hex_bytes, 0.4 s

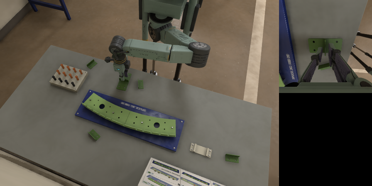R -119 910 631, 0 100 0, 27 0 96, 18. Base. Camera 1823, -3 87 50, 100 3 0

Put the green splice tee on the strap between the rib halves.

8137FC894800800800D99800800800
